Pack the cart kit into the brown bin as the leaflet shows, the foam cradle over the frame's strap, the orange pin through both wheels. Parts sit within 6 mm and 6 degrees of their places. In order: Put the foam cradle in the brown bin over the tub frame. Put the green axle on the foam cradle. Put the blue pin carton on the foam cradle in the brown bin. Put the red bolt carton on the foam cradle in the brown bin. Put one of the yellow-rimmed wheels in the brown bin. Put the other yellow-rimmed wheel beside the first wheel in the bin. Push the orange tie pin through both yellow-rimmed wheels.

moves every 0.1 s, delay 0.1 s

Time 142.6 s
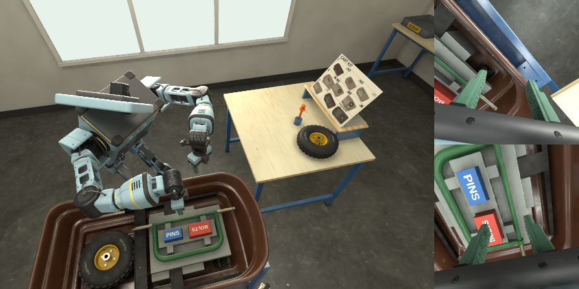C550 R468749365500600500478500597052e398708349 L488748416500600500564500577060e488702494

B548523541
B552526544
B556528547
B559529549
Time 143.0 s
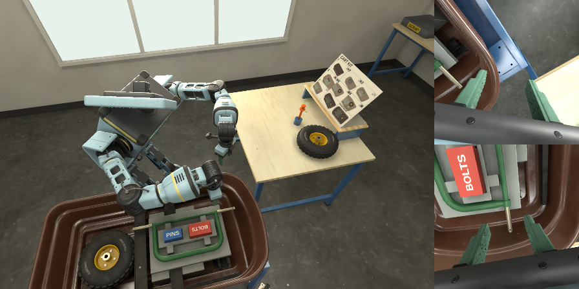C550 R506749378500600501466500594052e440708354 L519748431500600500554500584060e510702509

B561531552
B563532553
B564532554
B565532555
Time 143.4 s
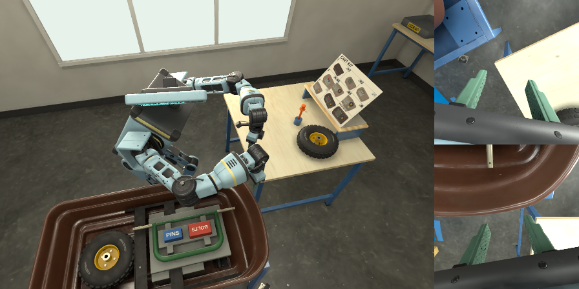C550 R552749401500600500451499587052e491708367 L556749455500600500540500592060e535702531

B564533555
B563532553
B562531552
B560530550
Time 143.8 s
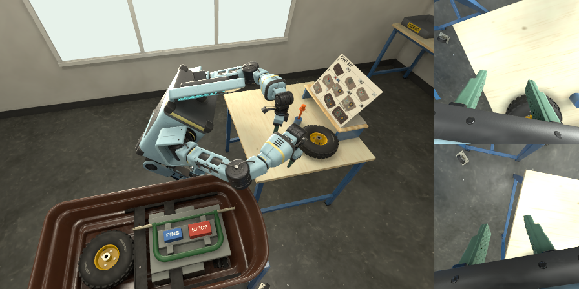C550 R594749432500600500438500578052e539708388 L590749487500600500524500597060e556702558

B557528548
B554527546
B550525542
B545522538
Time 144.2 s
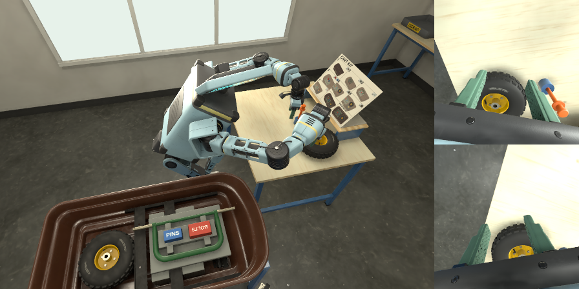C550 R627749465499600500427499568052e578708413 L615749518500600500510500599060e571702583

B540519534
B535517530
B530514525
B524511520
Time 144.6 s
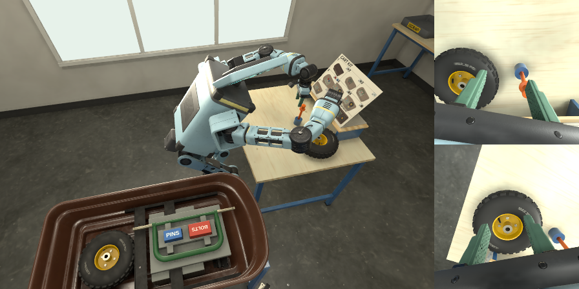C550 R646749490499600500421500561052e601708432 L629749542500600500500500600060e578702600

B518508515
B511505509
B505502504
hold
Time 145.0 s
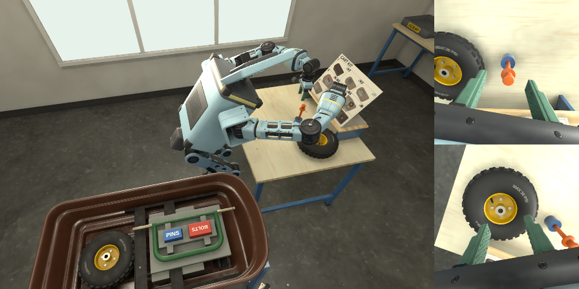C550 R654749500499600500418500558052e608708438 L634749552500600500496500600060e580702606

hold
hold
hold
R503510501 L507508503
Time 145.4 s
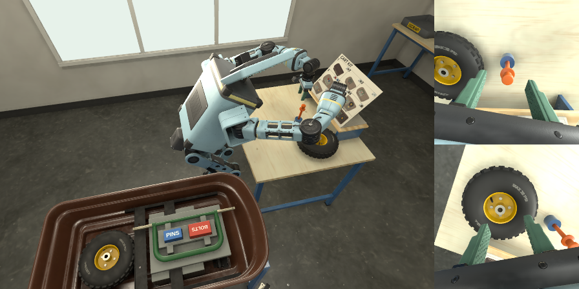C550 R653749500500600500418500558052e608708438 L633749551500600500496500600060e580702606

R507520502 L515516505
R511532503 L521522507
R513539504 L523523508500499500500
R514543504 L519520506
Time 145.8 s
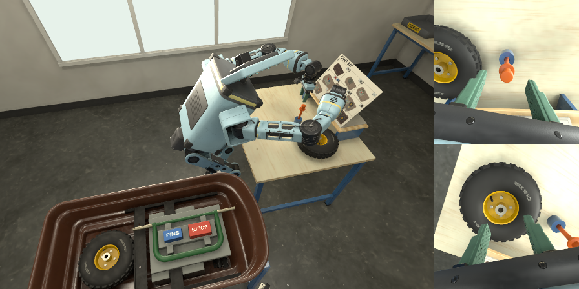C550 R657759501499600500418499557052e610715440 L640756554500600500496500600060e583708603

R514543504e504517508 L513513504
R513539503 L506506502
R511533503
R507525503
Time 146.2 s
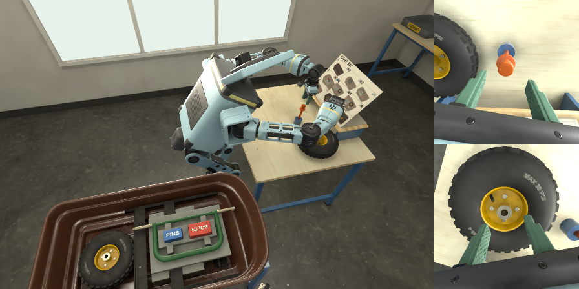C550 R662777503499600500418499557052e612722444 L645761555500600500496500600060e583710602

R505516501500499499500
R503507500
hold
hold
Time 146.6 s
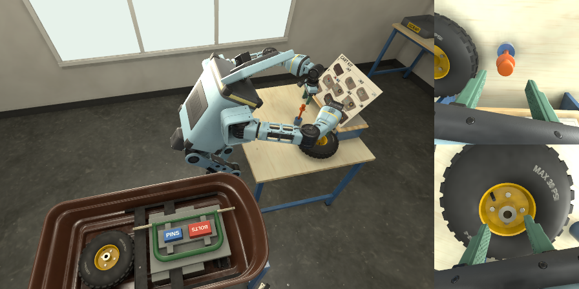C550 R664783503500600500417500557052e612724445 L645761555500600500495500600060e583710602

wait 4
R500499500
hold
hold
hold
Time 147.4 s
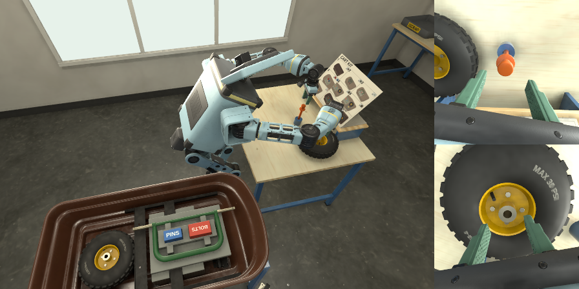C550 R664783503500600500417500557052e612724445 L645760555500600500495500600060e583710602

R499511500 L499510499
R498521500499501500500 L499520499
R499524500 L499523499
R500521501 L499520499499500500500
R500518500 L499518500e501505502
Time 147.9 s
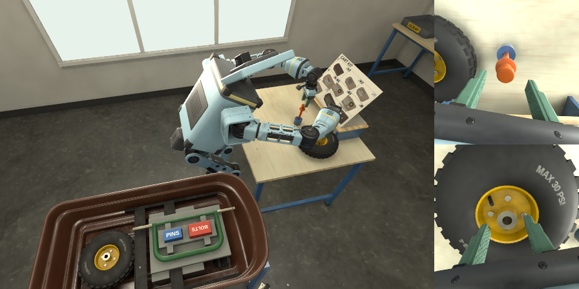C550 R664791503500600499418500557052e612729446 L644768555500600500496500600060e584715603

R500516500 L500516500e501506501
R500515500e500505501 L500514500e502507501
R500514500e500504501 L500513500e501507500
R501506500e500501501 L500506500
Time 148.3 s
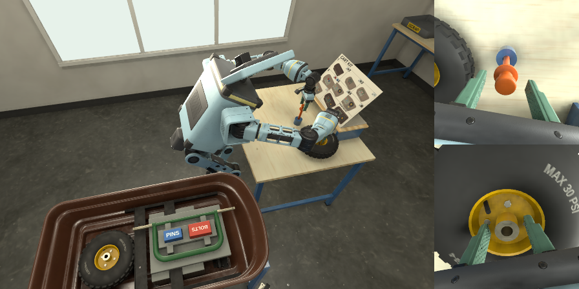C550 R663797503500600499418500557052e612731446 L644775555500600500496500600060e584717603

hold
L500500500
R500500500500500500460 L501500500500500500460
R500500500500500500460 L501500500500500500460
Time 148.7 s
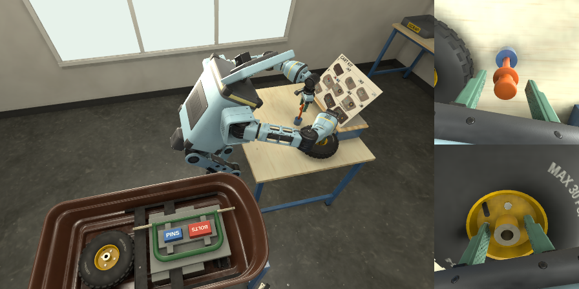C550 R664799503500600500418500557052e612732446 L644776555500600500496500600059e584717603

R500500500500500500460 L500500500500500500460
R500500499500500500468 L499500500500500500463
hold
hold
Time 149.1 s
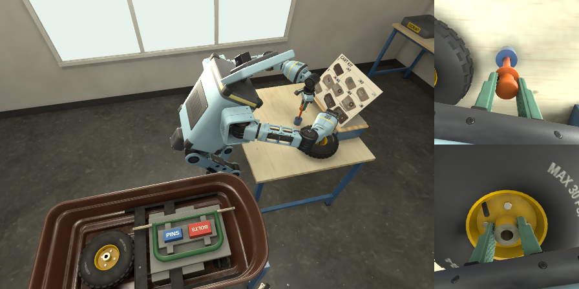C550 R664799503500600500418500557032e612732446 L644776555500600500496500600028e584717604

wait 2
R497491501 L500490500
R493480502 L500479500
R488463505 L500469500
R485452506 L499464500
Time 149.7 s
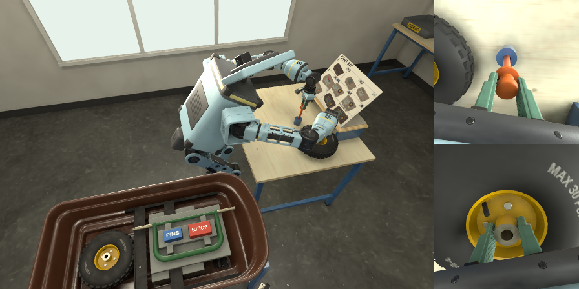C550 R662795503499600499418500557032e612729444 L645771555500600500495500600028e584714603

R489445504e498474494 L498457500e497478494
R495442502e498472498 L499450499e496473490
R497442504e498473501 L499447499e495473488
R493447507e498475503 L498447501e496476486
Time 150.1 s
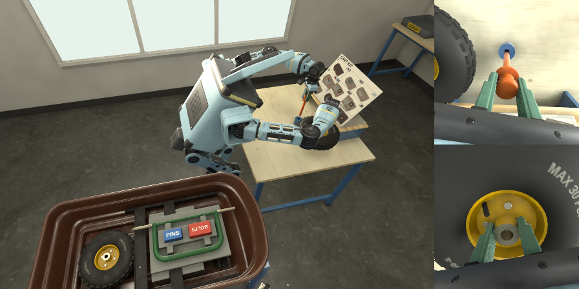C550 R658773505500600499418500557032e611718443 L645751555500600499495501600028e582703600

R486450512501499500500e498476504 L494448503e493474490
R479455517501498500500e498478506 L489451507
R473460523500498500500e498480509 L478459514500503500500
R469466526500498500500e499482512 L467470522500505500500
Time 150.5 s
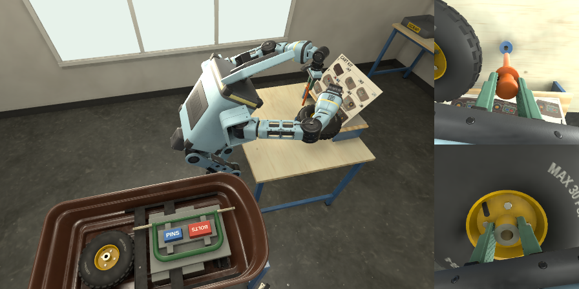C550 R651754510499600500417500556032e610709446 L641729557500600499496501600028e578693600

R469471526500498500500e498485510 L460483529501506500500
R473474523501498500500e499488511 L457493531500507501500
R480480517501498500500e499489510 L456499530500507501500
R487486510e499492506 L456500530500506501500
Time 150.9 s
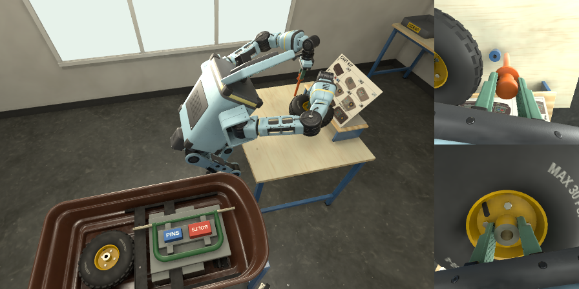C550 R639744521499600500416499554032e610704450 L624723569500600500506500600028e569690622

R493492505e499495503 L455499531500506501500
Re499498500 L455499531500507501500
L458500528501507500500
L462500525501506500500
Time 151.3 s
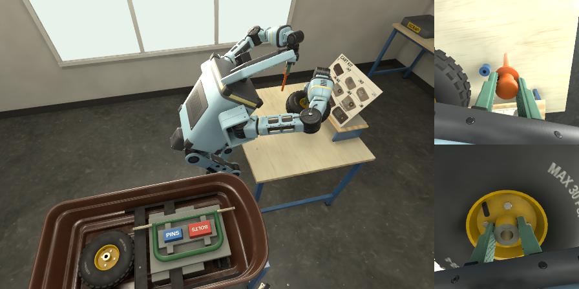C550 R636742523499600500416499554032e610703451 L605722581500600500515500599028e557692640

L472500519500504501500
L481500513500502501500
L491501506
hold
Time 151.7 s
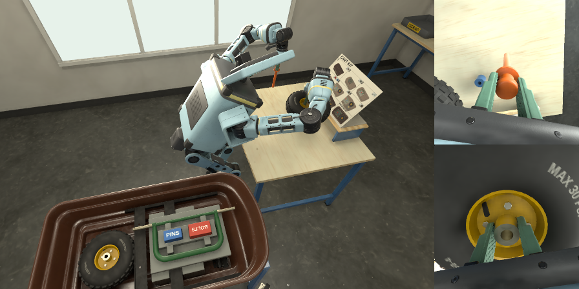C550 R636742523499600500416499554032e610703451 L595722589500600500520500598028e551693646

L499500500
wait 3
L499500499
hold
hold
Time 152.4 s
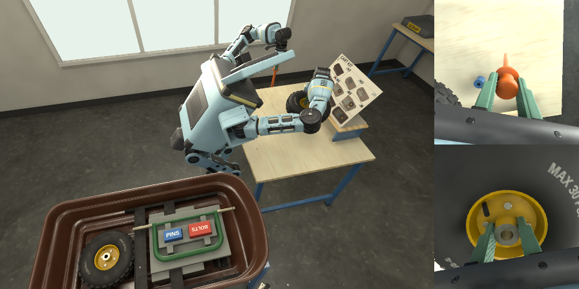C550 R636742523499600500416499554032e610703451 L594722589500600500520500598028e551693646

L499499500
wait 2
B498499498
B493496492
R498495499 B487493484
B480489475
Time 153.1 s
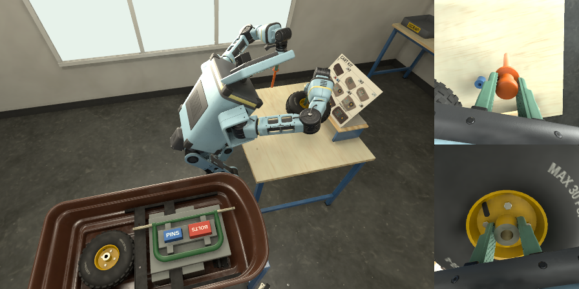C550 R635743520499600500416499555032e606703446 L594722586500600500522500598028e552693643

B473485467
B466482459
B460479452
B455477445
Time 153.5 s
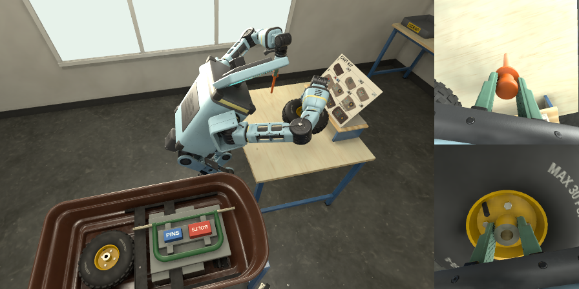C550 R625742499499600500422499562032e591703431 L591722569500600500531500595028e553693631

B450475440
B446473435
B443472431
B440471427
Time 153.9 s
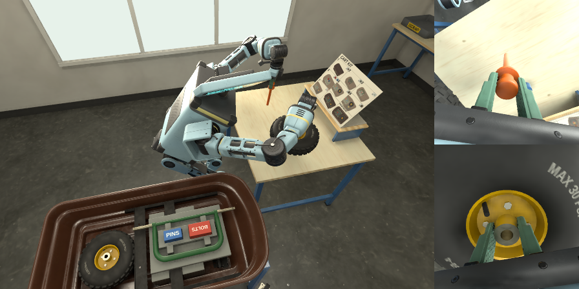C550 R596742457499600501436499577032e543703393 L576722533500600500550500587028e552693597

B438470425
B436469424
B436469423
B437469424
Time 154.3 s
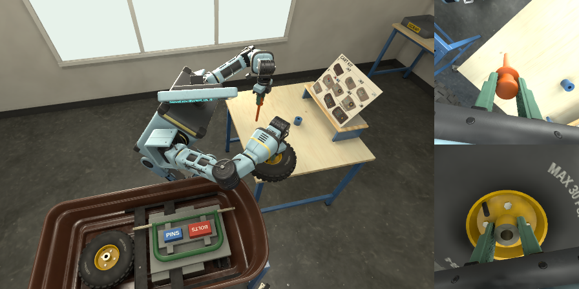C550 R554742418500600501455499590032e487703368 L552722497500600501568500573028e543693564

B438470426
B441471429
B444472432
B448473436
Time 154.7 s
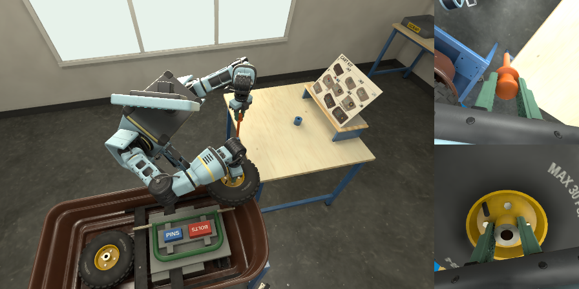C550 R506742391500600501476499597032e431703357 L521722468500600501583500556028e528693536

B452476441
B457478447
B463481454
B469483462
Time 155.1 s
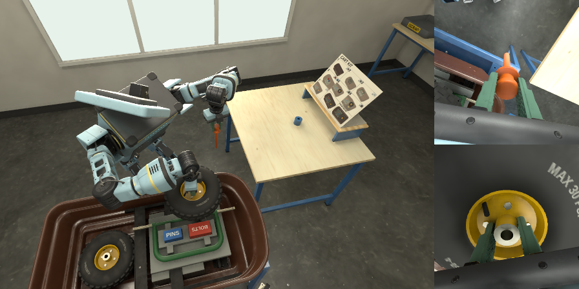C550 R469742378500600501492499600032e397703356 L497722452500600501590499543028e517693521

B475486470
B481490478
B489494486
B496497493
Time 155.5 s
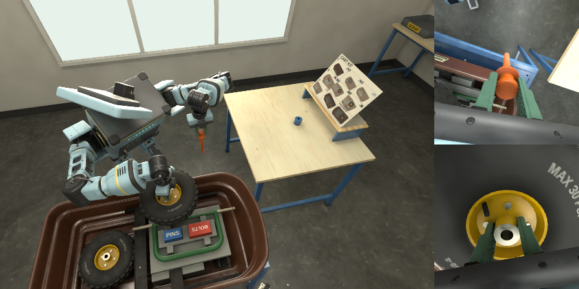C550 R444742374500600501502499600032e369703359 L479722444500600500594499534028e506693510

B502496492
B506491481
B510483467
B513476454
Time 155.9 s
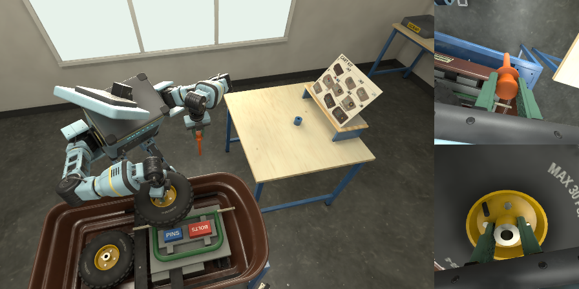C550 R439742369500600500506500600032e361703355 L477722437500600500596500529028e506693499

B516471444
B518468437
B519466432
B520465430
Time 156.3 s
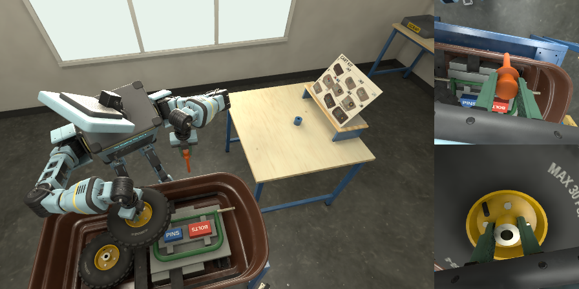C550 R412742344500600501523499597032e331703345 L461722405500600500599500512028e500693459

B519465431
B518467436
B516471443
B513477453
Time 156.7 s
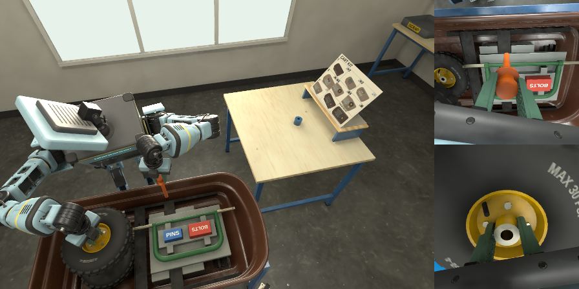C550 R375742323500600501543499590032e298703340 L435722372500600501600500492028e486693419

B510482464
B507489477
hold
hold
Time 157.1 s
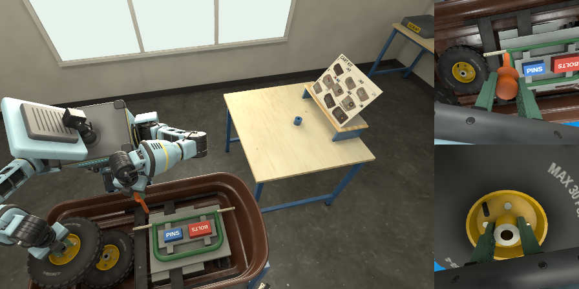C550 R357742315501600501551499586032e285703340 L421722359501600500598499483028e478693405

hold
hold
hold
hold
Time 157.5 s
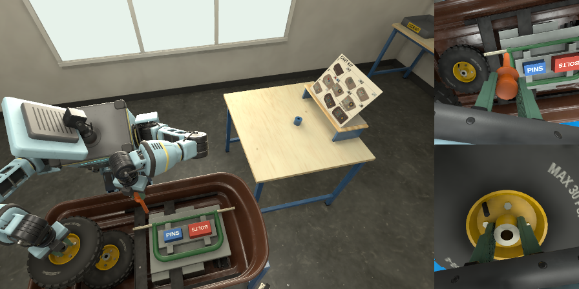C550 R358742316500600501551499586032e285703340 L422722360500600500599500483028e479693405

hold
hold
R506506504
R513518508
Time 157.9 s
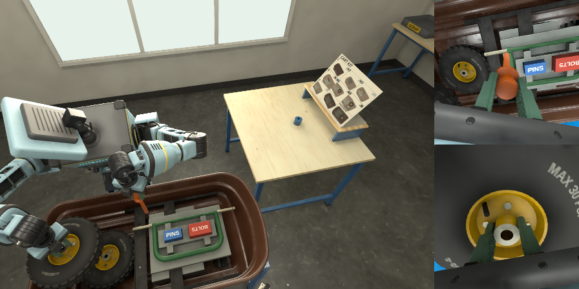C550 R358742316500600500551499586032e286704339 L422722360500600500599500483028e478693405

R521530513
R526535515
R525538515e518518495
R521538513e515517496
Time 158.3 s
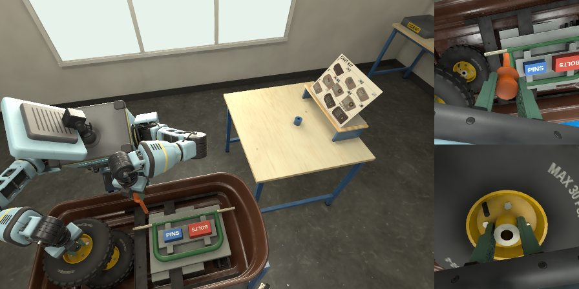C550 R367758321501600500551499586032e292712337 L422722360500600500599500483028e478693405

R514536509e512517497
R508531506e506515498
R503524503e503510499
R501515501e503508499
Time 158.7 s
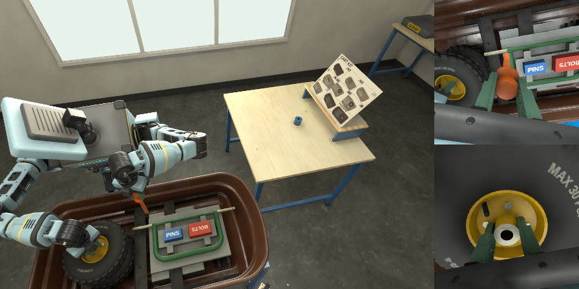C550 R373774325501600501551499586032e295719336 L422722360500600500599500483028e479693405

R500505500e502504499
Re500499500
hold
R500495501
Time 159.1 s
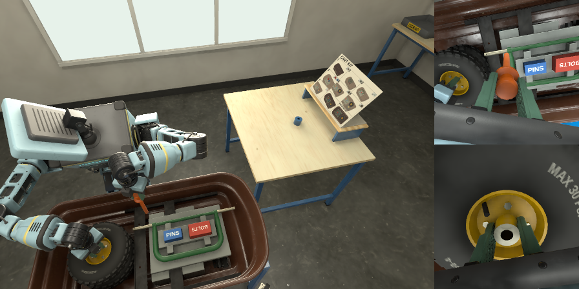C550 R373778325501600500551499586032e295719336 L422722360500600500599500483028e478693405

hold
hold
R501495500
hold
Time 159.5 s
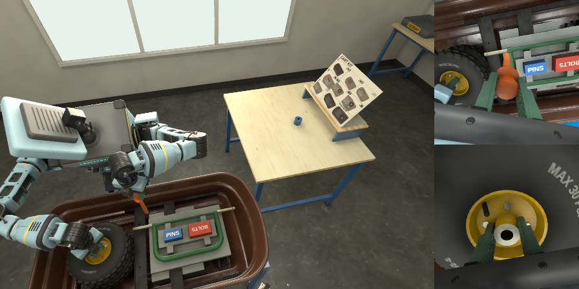C550 R373778325501600501551499586032e296720336 L422722360500600500599500483028e479693405

hold
R500496500
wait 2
R500503501499500501500
R499510501499500502500
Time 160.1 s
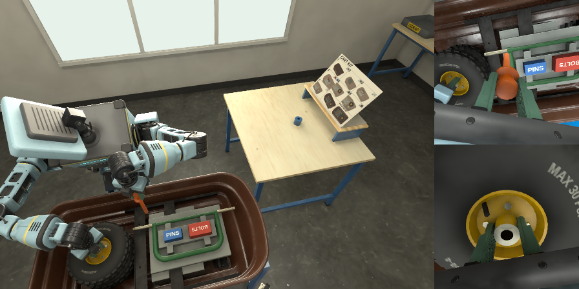C550 R373778325501600500551499586032e296720336 L422722360500600500599500483028e479693405

R499511501499500502500
R500507500
R500504501
R500503501
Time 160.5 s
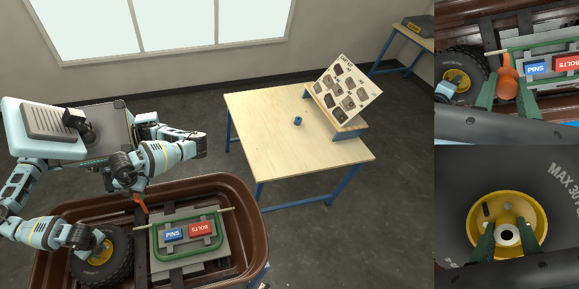C550 R373784325498600499551502586032e297723336 L422722360500600500599500483028e479693405

R499501501
hold
hold
R500501500500500501516
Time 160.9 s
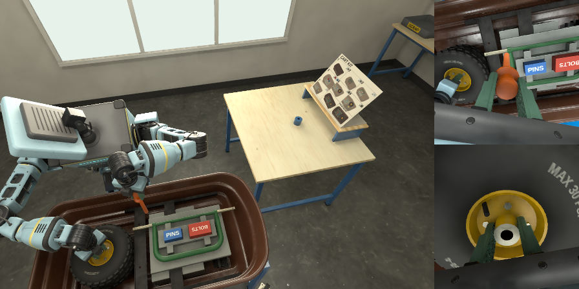C550 R373785325499600499550501586032e296723336 L422722360500600500599500483028e479693405

hold
hold
hold
R499499500
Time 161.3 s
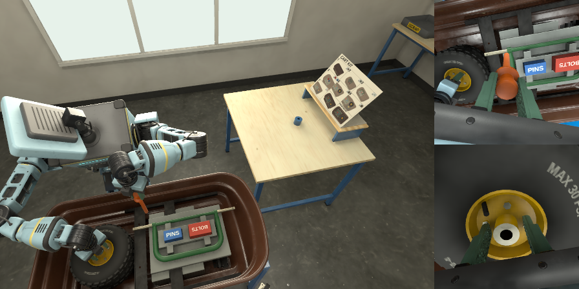C550 R373785325499600499550501586048e297723336 L422722360500600500599500483028e479693405

R500488501
R499474501
R496464501e496479501
R490459502500501500532e489475502
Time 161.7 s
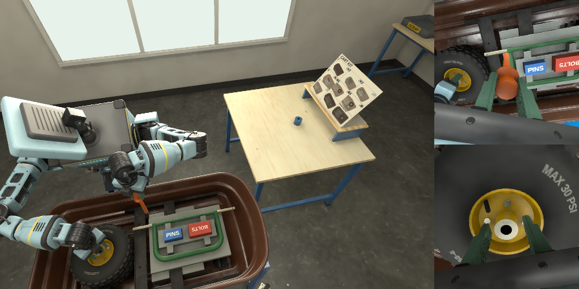C550 R373778325498600499551502586048e296718336 L422722360500600500599500483028e478694405

R478460504500503500500
R467462504500506500500 L498498499
R457471506500507500500 L490502493
R453474507500507500500 L480501486
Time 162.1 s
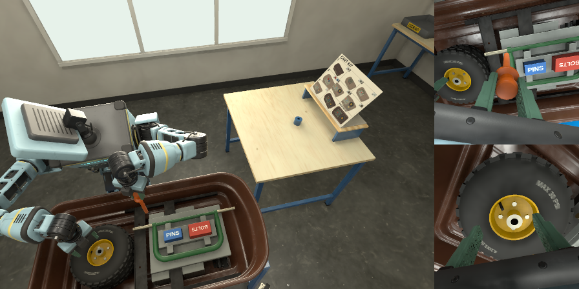C550 R362761327499600499556502583080e283710338 L422722360500600500599500483028e477694404

R450475507501508500500e454489513 L469502478500501500500
R451476507501508500500e455489516 L462502473
R451476507500507500500e458492518 L459502471
R451477507501507500500e458494521 L459503470
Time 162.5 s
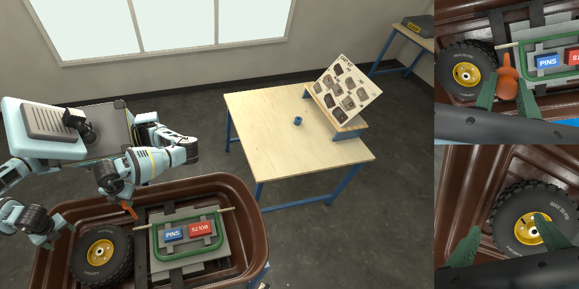C550 R340750330499600499565501576080e263706345 L408723350500600501598500482028e464691392

R451476507501507500500e460495523 L459502470499501500500
R452475507500507500500 L459502471
R454477507500507501500 L459502470
R457479506501507501500 L459503470500501501500
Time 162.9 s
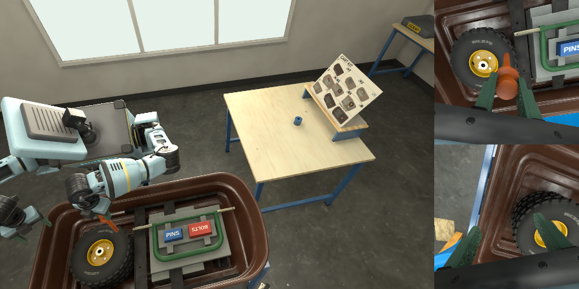C550 R319739332500600499573501569080e246705355 L390724336501600500598499481028e445690381

R468484504501505500500 L463509473e457503486
R480490503500503500500 L469516478
R491495502 L480522485
L490527491
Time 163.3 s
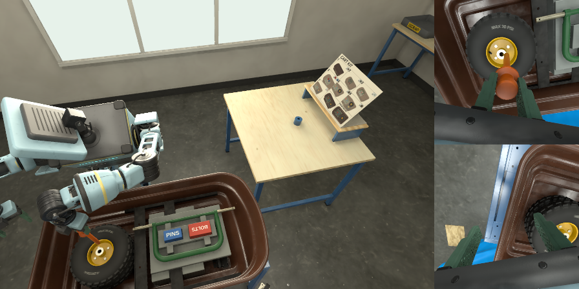C550 R307734334500600499577501564080e239706361 L375729326500600501598500480028e430693376

L496525495
L498518499
L500509500
hold
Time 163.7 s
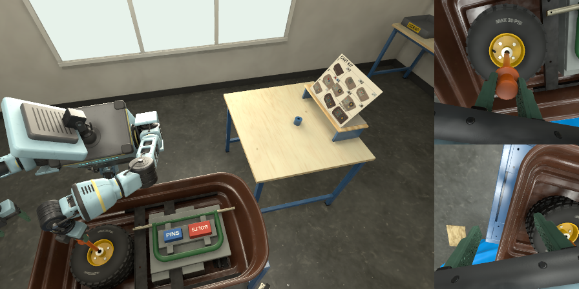C550 R307733334499600500577501564080e239706361 L373738324500600500598500480028e430697374

hold
hold
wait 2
R499501499 L501500499
hold
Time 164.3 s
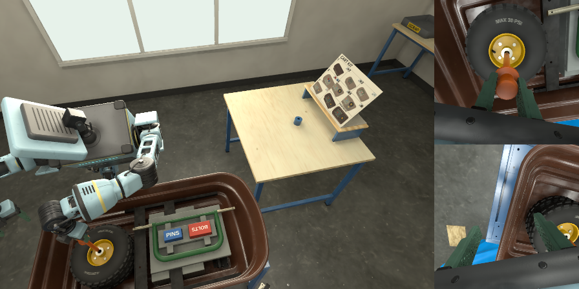C550 R307733334499600500577501564080e239706361 L374739324500600500598500480028e430697374

L500500500
hold
hold
L500507501
L500514501
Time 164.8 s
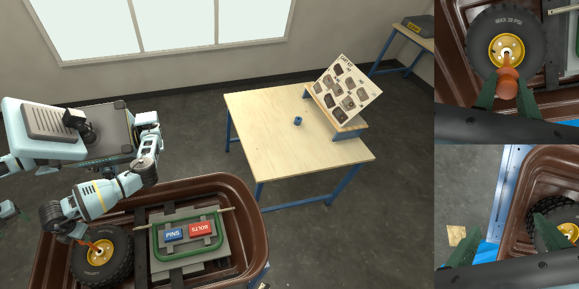C550 R307734334499600500577501564080e239706361 L373740324500600500598500480028e431698374

L500515500e503504499
L500512500
L500509500
L500509500
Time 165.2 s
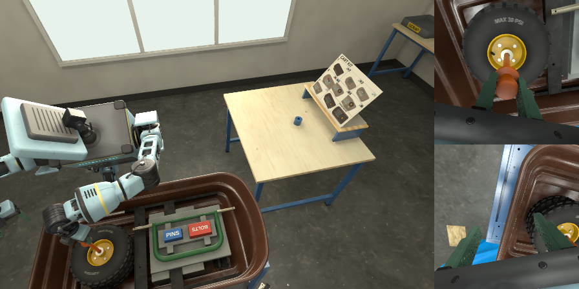C550 R307734334499600500577501564080e239706361 L373745324500600500598500480028e432700373

hold
L500502500
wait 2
L501510499
L501520499
